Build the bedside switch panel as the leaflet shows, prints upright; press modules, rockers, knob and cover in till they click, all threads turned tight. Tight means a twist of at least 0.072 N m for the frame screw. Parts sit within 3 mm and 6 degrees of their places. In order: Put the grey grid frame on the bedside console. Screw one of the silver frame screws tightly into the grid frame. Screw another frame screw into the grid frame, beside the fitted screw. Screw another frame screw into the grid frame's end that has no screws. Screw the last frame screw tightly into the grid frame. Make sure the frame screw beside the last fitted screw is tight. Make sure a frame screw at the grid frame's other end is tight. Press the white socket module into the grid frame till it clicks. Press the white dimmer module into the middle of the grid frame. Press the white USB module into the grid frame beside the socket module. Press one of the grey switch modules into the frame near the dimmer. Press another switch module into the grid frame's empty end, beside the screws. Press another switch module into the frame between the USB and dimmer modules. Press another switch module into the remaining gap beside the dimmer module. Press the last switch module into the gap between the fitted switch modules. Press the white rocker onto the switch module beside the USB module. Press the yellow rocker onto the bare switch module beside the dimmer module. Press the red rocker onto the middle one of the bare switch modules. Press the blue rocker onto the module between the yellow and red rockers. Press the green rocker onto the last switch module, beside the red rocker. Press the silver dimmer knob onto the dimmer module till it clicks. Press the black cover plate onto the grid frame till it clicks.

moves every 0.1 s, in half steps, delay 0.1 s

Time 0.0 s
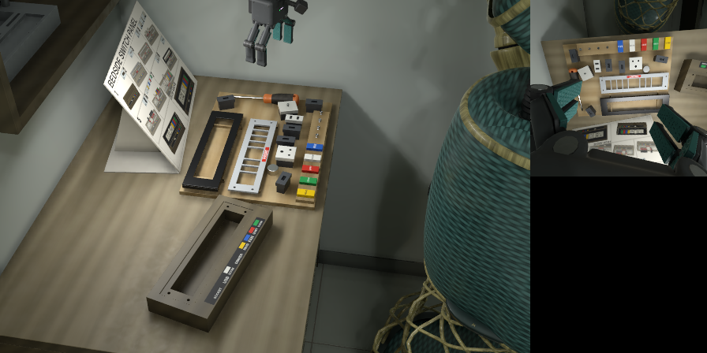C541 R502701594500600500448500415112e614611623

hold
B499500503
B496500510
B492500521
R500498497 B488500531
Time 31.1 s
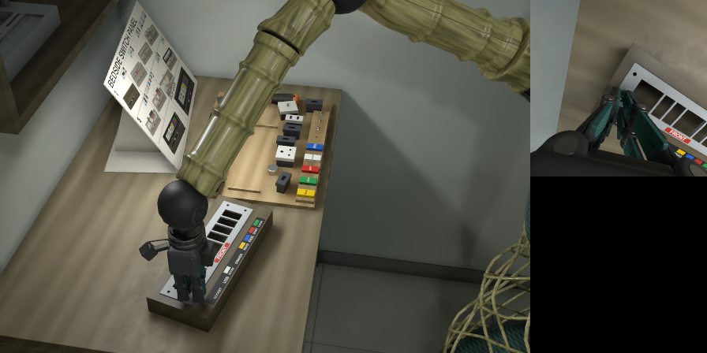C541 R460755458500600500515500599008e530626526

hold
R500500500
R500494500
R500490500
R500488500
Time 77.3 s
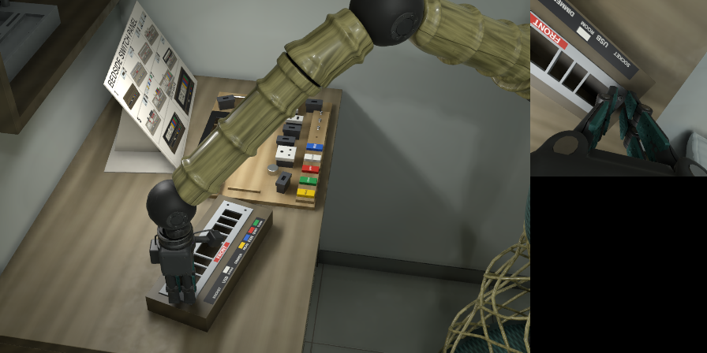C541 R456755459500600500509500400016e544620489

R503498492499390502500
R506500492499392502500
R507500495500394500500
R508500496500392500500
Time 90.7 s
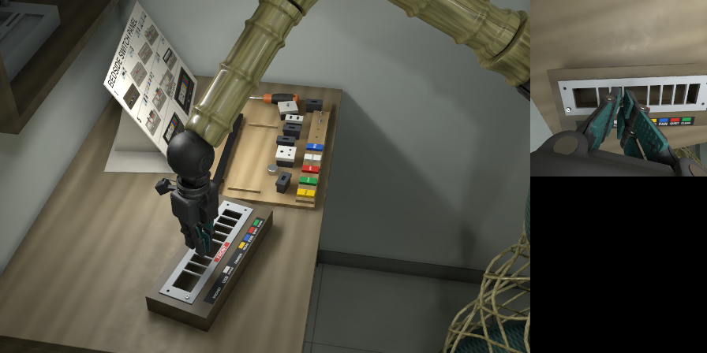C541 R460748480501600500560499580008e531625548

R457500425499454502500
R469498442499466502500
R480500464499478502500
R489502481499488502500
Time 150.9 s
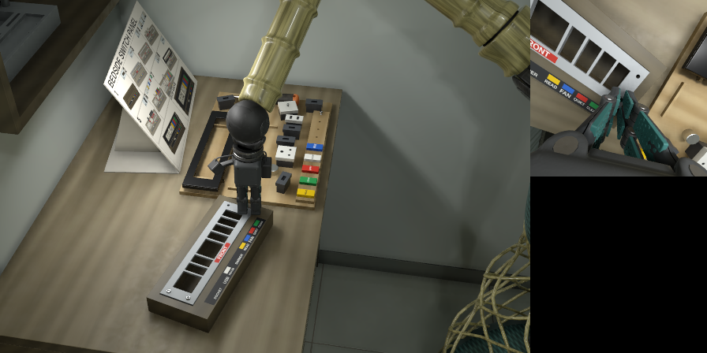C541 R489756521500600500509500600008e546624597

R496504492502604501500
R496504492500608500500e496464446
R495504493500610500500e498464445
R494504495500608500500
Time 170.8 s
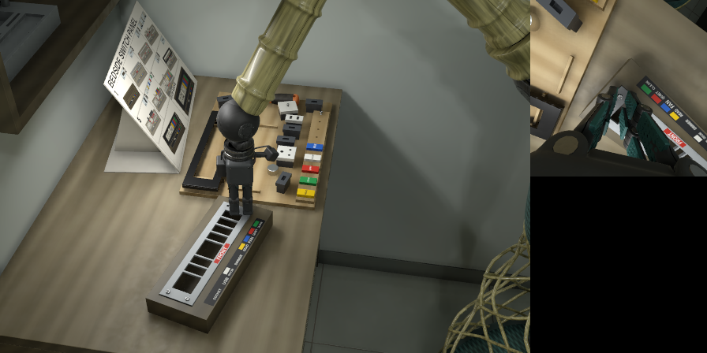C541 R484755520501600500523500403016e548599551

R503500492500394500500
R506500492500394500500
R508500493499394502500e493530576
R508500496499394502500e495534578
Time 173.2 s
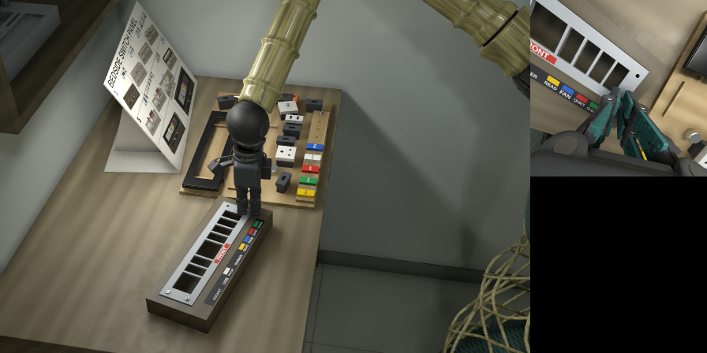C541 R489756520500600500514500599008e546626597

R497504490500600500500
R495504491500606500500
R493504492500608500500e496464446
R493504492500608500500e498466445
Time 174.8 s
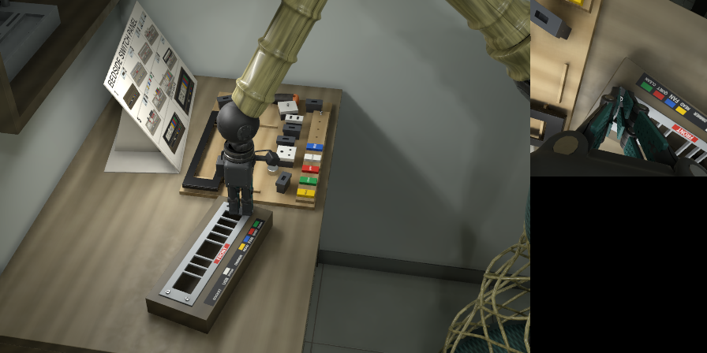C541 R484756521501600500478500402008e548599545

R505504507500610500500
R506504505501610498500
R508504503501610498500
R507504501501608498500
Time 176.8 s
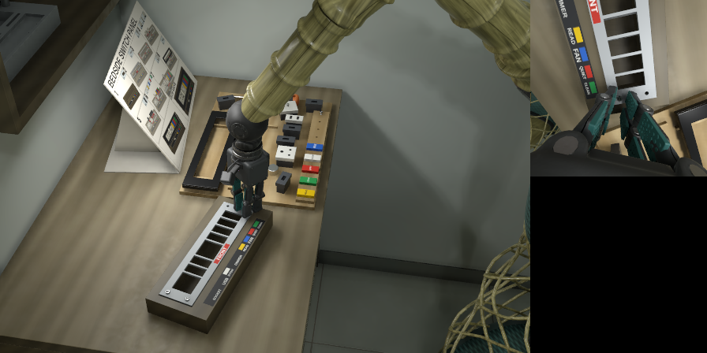C541 R488756522499600500439500579018e555600500

R501460498
R501424498
R503420500
R502456501
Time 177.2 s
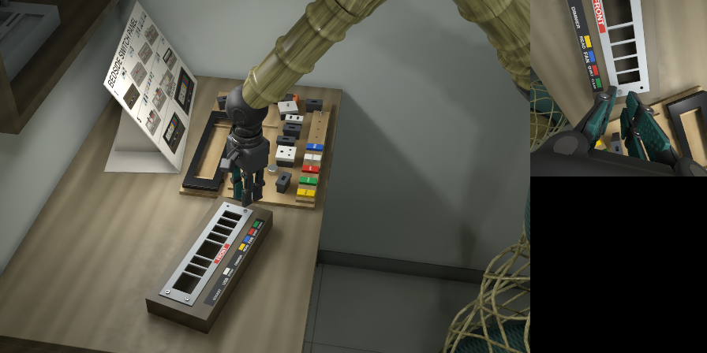C541 R488745522499600499438500579019e560595498

R500492500501500498500
hold
hold
hold
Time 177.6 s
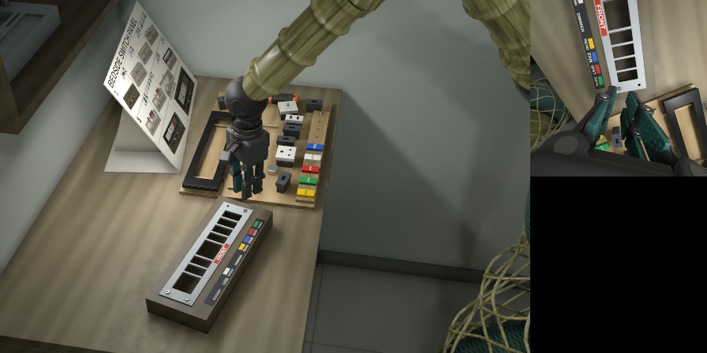C541 R488742522500600500438500579019e564593497

hold
R499500502
R500498503500498500500
R502496507500494500500
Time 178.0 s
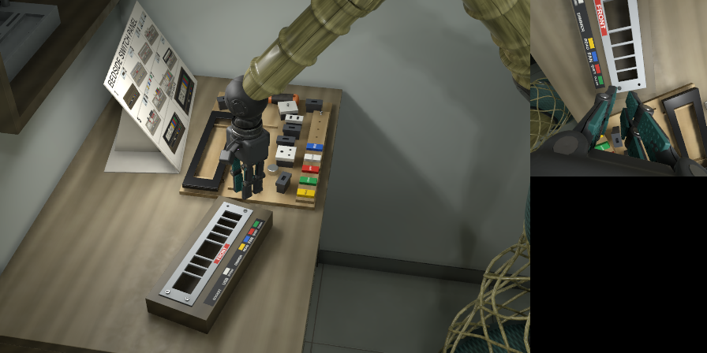C541 R488742522500600500438500578019e564592497

R501496511500492500500
R500496516502488501500
R501492518502486501500e502494507
R504490521502482501500e503494510
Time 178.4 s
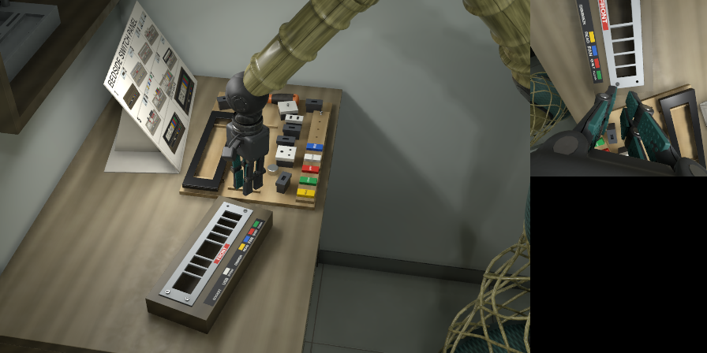C541 R489741525500600500432499574019e563591499

R503490525503480500500e503492515
R504490531503478500500e502490520
R504488534502474501500e503488522
R506486535502470501500e503488525
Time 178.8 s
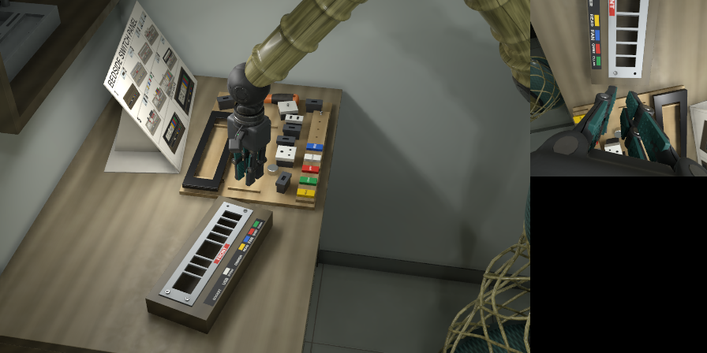C541 R489738532499600502420498560019e564589504

R506486538503468500500e505488527
R508486542504468498500e505488529
R508486545504464498500e505486532
R510486546503462500500e505484532
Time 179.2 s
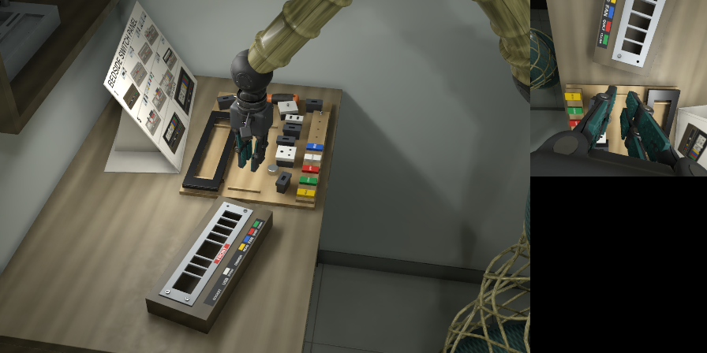C541 R491735541499600504407498537019e565586511

R513486548503460500500e506484535
R513486548504458498500e509484537
R514488550504454498500e510486539
R516490551504452498500e509486540
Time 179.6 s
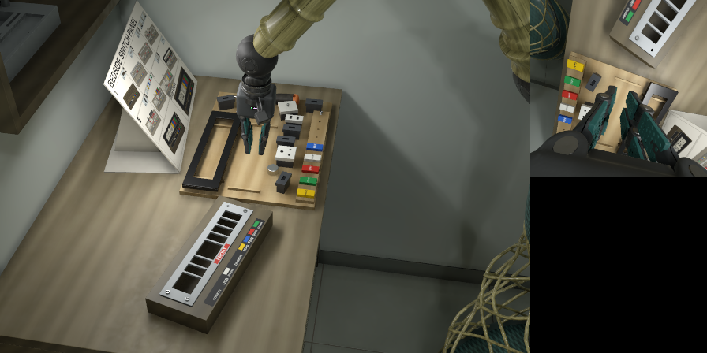C541 R493733550499600505400498509019e567583517

R518488552504452498500e509486540
R519488553502450497500e509486543
R522492553502450497500e511488544
R523494551504448495500e513488546
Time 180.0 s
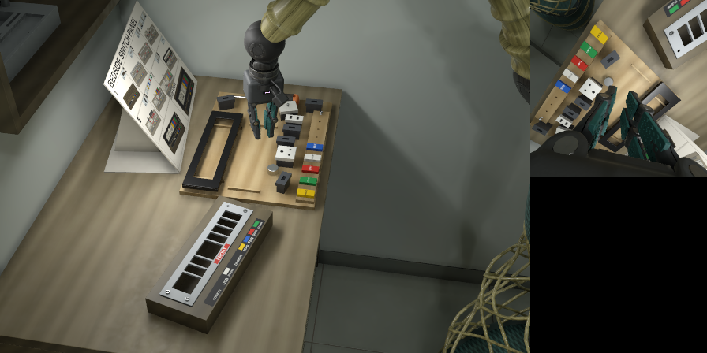C541 R498730563498600506405500467019e570579530

R525494553504446495500e513488546
R524494550502446497500e513488546
R526496548502444497500e514490547
R528498548504444495500e514492547
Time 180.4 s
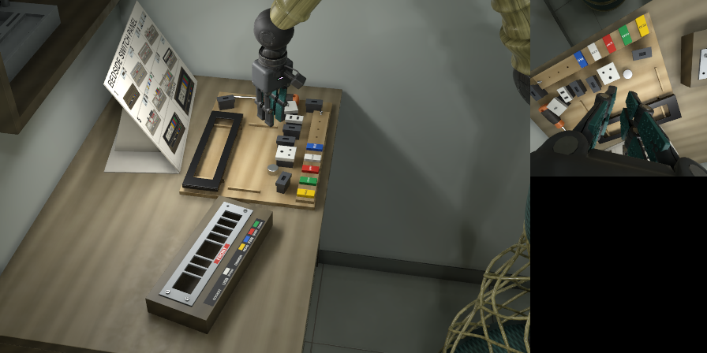C541 R504729575498600507427503431019e573576541

R528500548502444494500e514492550
R528502545502444494500e514494547
R528504542501442496500e514496547
R530506539501444496500e515496545
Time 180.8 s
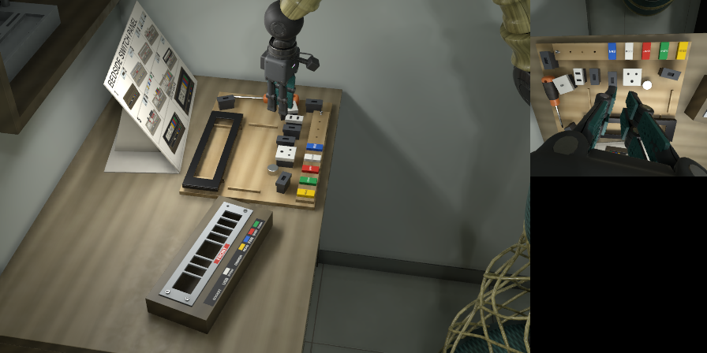C541 R509730584499600507458506409019e576575550

R532506538501444496500e517496546
R531508535501444496500e515498545
R528508532501444496500e515500545
R528510529501446496500e514502544
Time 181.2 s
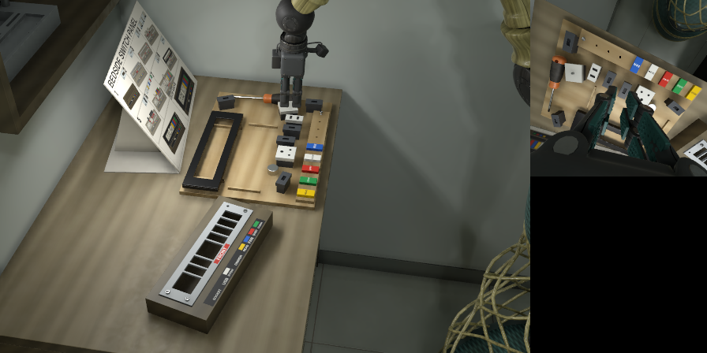C541 R516731592499600507501507400019e579574560

R529512528498448496500e515502542
R529512525498448496500e515502542
R527512521500448497500e515502540
R525512520500452497500e514504537
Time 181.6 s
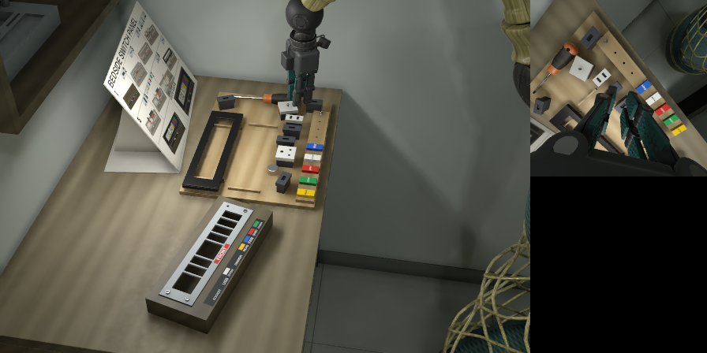C541 R523734598500600505546505411019e584575573

R525512517500454497500e513504536
R524514514498456499500e513506536
R522512515498456499500e512506533
R521512512498460499500e511506531
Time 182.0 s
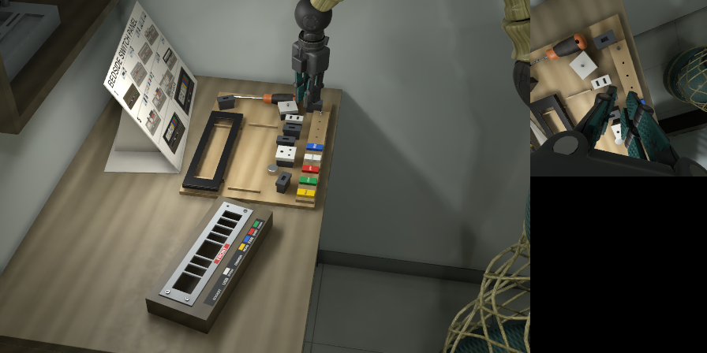C541 R527737602499600504570503429019e586576579

R520512510498462499500e511506529
R518512509498464499500e510506526
R518510506498468499500e509506525
R516508505498470499500e508506522
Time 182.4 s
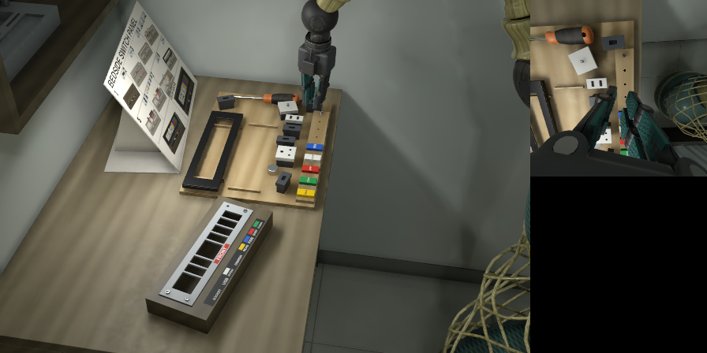C541 R531740604500600502588501452019e589577586

R513508506498472499500e508506519
R510508503498476499500e506506518
R509506502500480500500e506504515
R509506502500484500500e504502511
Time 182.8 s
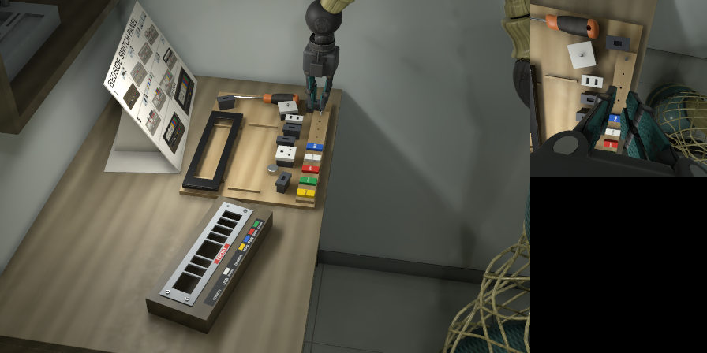C541 R534742605500600501596500471019e591578591

R509504502500486500500e503502510
R507504501500488500500e502502507
hold
R501502498498498499500
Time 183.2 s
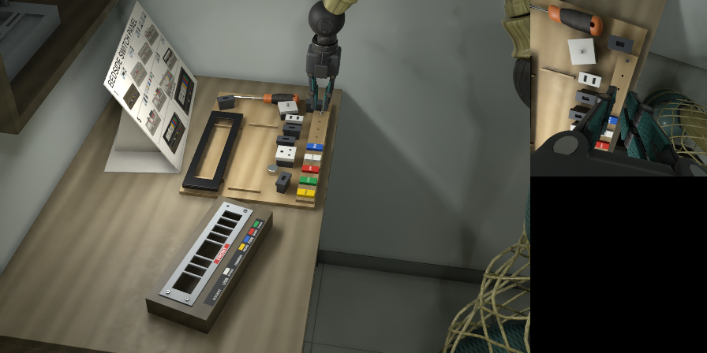C541 R536743606500600500598500481019e592579593

R501500498500498500500
hold
R501498498500500500500
hold
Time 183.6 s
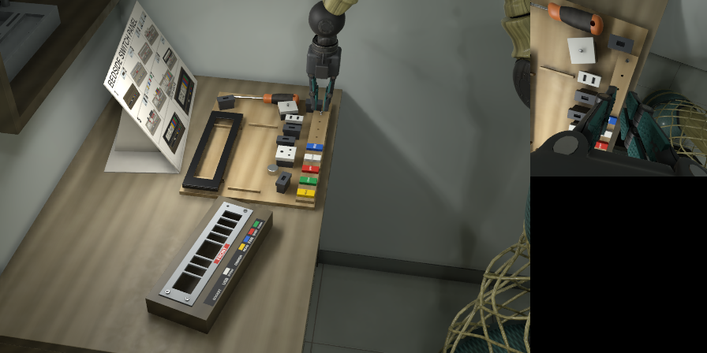C541 R536743606500600500598500482019e592579593

R500500503
R503504512
R504510524
R507518539
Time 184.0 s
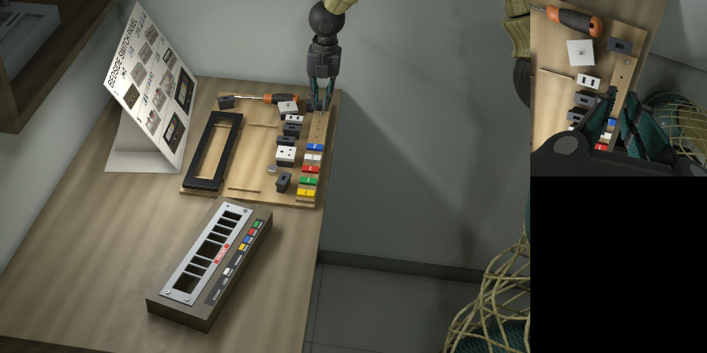C541 R536744607500600500598500481019e592580594

R509522550e491518524
R507524549e485516516
R506522538e488516516
R506524525e488518516
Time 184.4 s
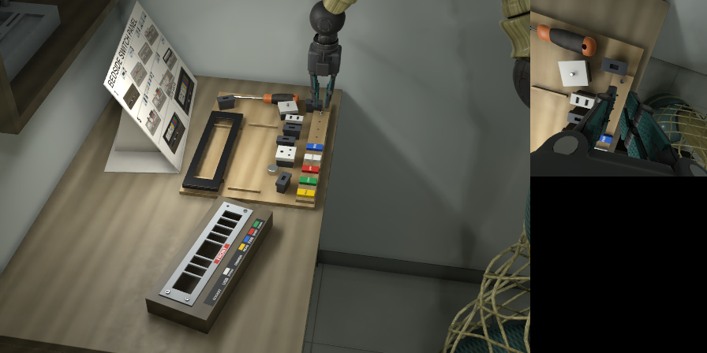C541 R538749617500600500598500481019e591583600

R504524514e486516512
R502518504e488510506
R500510500e492506501
Re496502499
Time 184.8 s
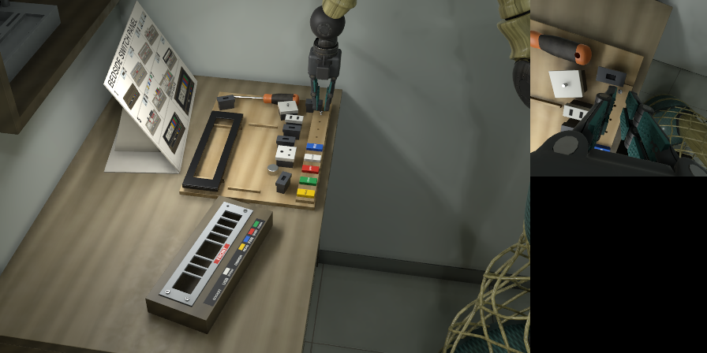C541 R538754620500600500598500481019e588587603

hold
hold
R501502498
R501516493500494500500
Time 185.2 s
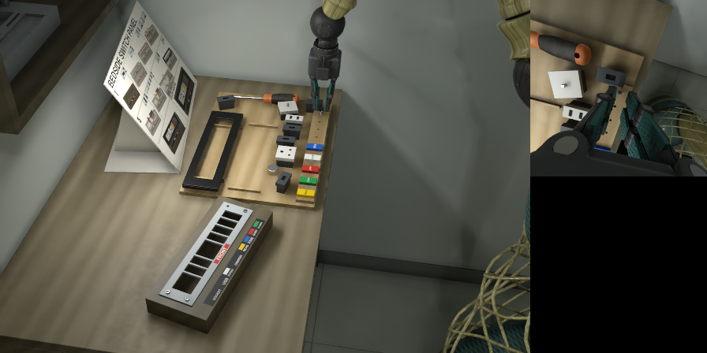C541 R538754620500600500598500481019e588587603

R500528490500486500500
R501530493500488500500
R501522496500494500500
R501514498
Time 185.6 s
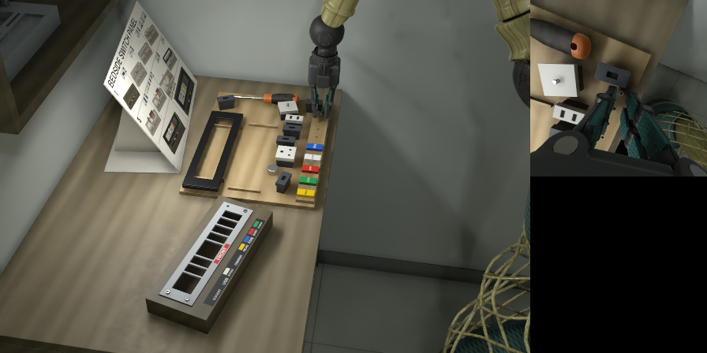C541 R538760619500600500599500489019e584591605

R501510498
R501506498
R500502500
R500500500
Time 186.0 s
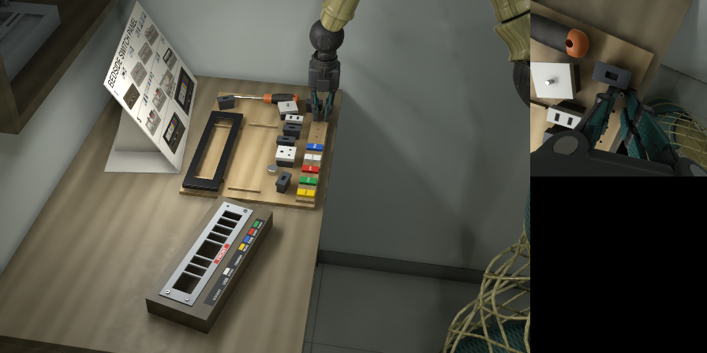C541 R538762619500600500599500489019e582592605

hold
hold
R500498497500500500482
hold
hold
